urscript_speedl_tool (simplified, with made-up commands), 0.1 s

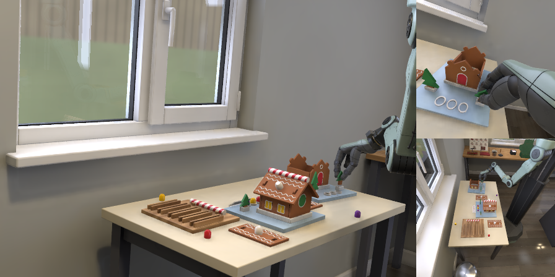R 540 429 1972, -30 95 -11, -54 -7 84, 1, tips 19 44 148, 31 63 150, 8 66 149, -13 52 68. Base. Camera 501, 1 17 99, 100 -8 0

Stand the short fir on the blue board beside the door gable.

speedl(in_tool([-0.005, -0.002, 0.024, 0.00, 0.00, 0.00]), a=5)
rq_move(254)
set_thumb([0.000, 0.000, 0.000])
set_index([0.000, 0.000, 0.000])
set_middle([0.000, 0.000, 0.000])
set_ring([0.000, 0.000, 0.000])
set_base([0.000, 0.000, 0.00])
